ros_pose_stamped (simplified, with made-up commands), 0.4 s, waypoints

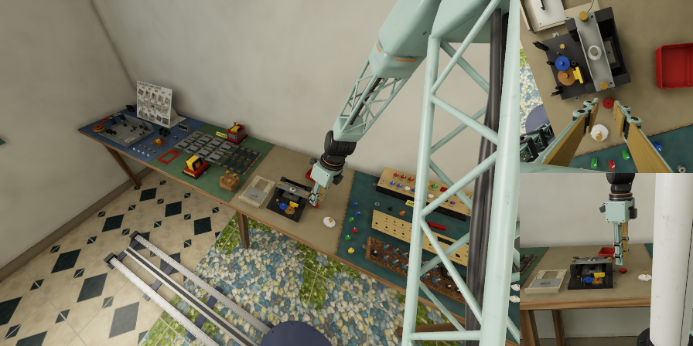R 630 242 77, 1 0 -100, 91 -41 1, 37. Camera 50 248 782, 61 33 -72, 48 -88 0
pose: {position: {x: 0.6303, y: 0.2416, z: 0.0772}, orientation: {x: 0.839, y: 0.544, z: 0.003, w: 0.001}}
gripper: {position: 0.0369}

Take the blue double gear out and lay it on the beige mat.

pose: {position: {x: 0.6016, y: 0.2943, z: 0.1072}, orientation: {x: 0.793, y: 0.609, z: 0.000, w: 0.002}}
gripper: {position: 0.0220}
